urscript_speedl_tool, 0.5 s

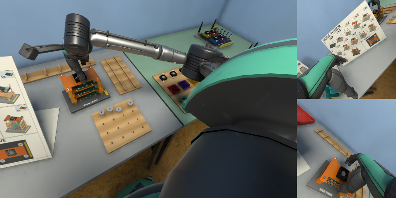R -217 359 388, -2 100 3, -57 -4 82, 69, tips 15 5 124, 24 88 126, 7 89 125, -10 40 66, -21 39 60. L -495 270 -116, 0 100 0, 29 0 -96, 96, tips 15 12 123, 21 -106 124, 4 -106 125, -13 -107 122, -28 -104 102. Base. Head -46 46. Camera 484, 7 78 62, 100 -9 0

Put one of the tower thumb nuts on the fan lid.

speedl(in_tool([-0.001, 0.001, -0.026, 0.00, 0.00, 0.00]), a=5) # right
rq_move(73) # right
set_thumb([0.000, 0.000, 0.000]) # right
set_index([0.000, 0.000, 0.000]) # right
set_middle([0.000, 0.000, 0.000]) # right
set_ring([0.000, 0.000, 0.000]) # right
set_little([0.000, 0.000, 0.000]) # right
speedl(in_tool([0.000, 0.000, 0.000, 0.00, 0.00, 0.00]), a=5) # left
rq_move(0) # left
set_thumb([0.000, 0.000, 0.000]) # left
set_index([0.000, 0.000, 0.000]) # left
set_middle([0.000, 0.000, 0.000]) # left
set_ring([0.000, 0.000, 0.000]) # left
set_little([0.000, 0.000, 0.000]) # left
set_base([0.000, 0.000, 0.000])
set_head([0.00, 0.00])
